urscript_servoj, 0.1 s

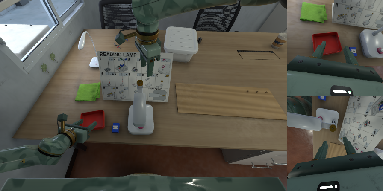R joints 119 4 -123 78 145 -80 150, 498 -13 342, 1 0 -100, 92 38 1, 50. L joints 26 68 -80 123 -10 -55 -72, 371 270 111, 75 -15 -64, -19 -98 1, 59. Torso joints 401. Base. Head 0 54. Camera 119 0 679, 59 0 -81, 0 -100 0
servoj([2.0706, 0.0648, -2.1517, 1.3607, 2.5294, -1.3879, 2.6256]) # right
rq_move(139) # right
servoj([0.4461, 1.1853, -1.3881, 2.1512, -0.1710, -0.9605, -1.2596]) # left
rq_move(119) # left
set_torso([0.401])
set_base([0.000, 0.000, 0.0000])
set_head([-0.0042, 0.9396])

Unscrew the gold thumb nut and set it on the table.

servoj([2.0611, 0.0534, -2.1541, 1.3594, 2.5200, -1.3758, 2.6315]) # right
set_base([0.000, 0.000, -0.0001])
set_head([-0.0023, 0.9384])
